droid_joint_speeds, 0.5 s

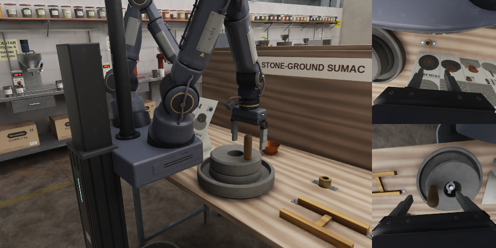R joints 26 12 7 137 -42 31 17, 279 -297 179, 0 0 -100, -1 100 0, 110. L joints -55 32 -22 134 -11 28 44, 272 58 191, 0 0 -100, 0 100 0, 52. Torso joints 578. Base. Camera -425 -869 521, 58 76 -29, 79 -62 -4

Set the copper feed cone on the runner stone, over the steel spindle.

[-0.06, -0.28, 0.14, -0.15, 0.39, 0.42, -0.27, 0.00, 0.00, 0.00, 0.00, 0.00, 0.00, 0.00, 0.00, 0.53, 0.000, 0.000, 0.000, 0.000]
